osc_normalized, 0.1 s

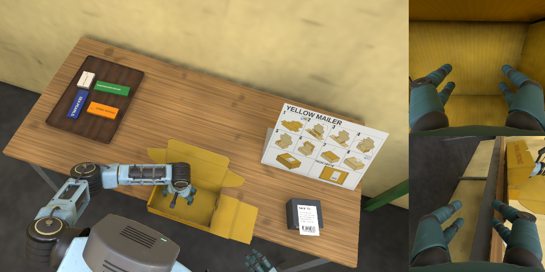R 293 -351 742, 51 82 -26, 14 22 97, 50, tips 19 -33 131, 19 33 131, -19 33 131, -19 -33 131. L 414 2 834, 0 0 -100, 0 100 0, 85, tips 18 50 131, 19 -50 131, -19 -50 131, -19 50 131. Base. Camera 20 -93 2085, 48 6 -88, 30 -95 10

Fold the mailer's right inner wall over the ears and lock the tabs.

[0.006, 0.004, 0.000, 0.000, 0.000, 0.000, 0.11, 0.000, 0.000, 0.000, 0.000, 0.000, 0.000, 0.000, 0.000, 0.000, 0.000, 0.000, 0.000, 0.000, 0.002, -0.036, 0.000, 0.000, 0.000, -0.51, 0.000, 0.000, 0.000, 0.000, 0.000, 0.000, 0.000, 0.000, 0.000, 0.000, 0.000, 0.000, 0.000, 0.000, 0.000]
